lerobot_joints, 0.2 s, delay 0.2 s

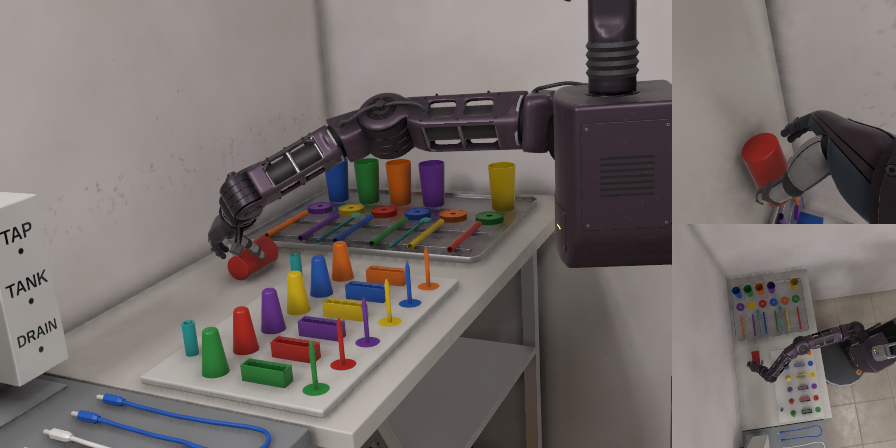R joints 94 17 -127 46 63 -71 50, 667 -295 48, -22 -60 -77, 94 -35 0, 70, tips 13 -2 104, 20 81 106, 6 81 105, -8 34 55, -18 33 50. Torso joints 569. Base. Camera 226 1197 555, 16 -94 -29, -99 -14 -9
{"j1.pos": 93.6, "j2.pos": 17.2, "j3.pos": -127.3, "j4.pos": 46.1, "j5.pos": 63.1, "j6.pos": -70.8, "j7.pos": 49.8, "grip.pos": 87, "thumb_x.pos": 13.1, "thumb_y.pos": -2.5, "thumb_z.pos": 104.4, "index_x.pos": 19.9, "index_y.pos": 80.6, "index_z.pos": 105.6, "middle_x.pos": 5.7, "middle_y.pos": 80.6, "middle_z.pos": 105.4, "ring_x.pos": -8.5, "ring_y.pos": 34.3, "ring_z.pos": 55.1, "little_x.pos": -17.6, "little_y.pos": 32.5, "little_z.pos": 49.6, "t1.pos": 569.0, "forward.pos": 0.0, "left.pos": 0.0, "turn_left.pos": 0.0}

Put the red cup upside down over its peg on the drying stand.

{"j1.pos": 91.5, "j2.pos": 16.3, "j3.pos": -127.3, "j4.pos": 44.5, "j5.pos": 62.2, "j6.pos": -70.2, "j7.pos": 51.1, "grip.pos": 74, "thumb_x.pos": 13.0, "thumb_y.pos": 3.6, "thumb_z.pos": 104.5, "index_x.pos": 19.9, "index_y.pos": 75.6, "index_z.pos": 105.7, "middle_x.pos": 5.6, "middle_y.pos": 74.5, "middle_z.pos": 105.4, "ring_x.pos": -8.5, "ring_y.pos": 34.0, "ring_z.pos": 54.4, "little_x.pos": -18.2, "little_y.pos": 32.7, "little_z.pos": 49.2, "t1.pos": 569.0, "forward.pos": 0.0, "left.pos": -0.1, "turn_left.pos": 0.0}
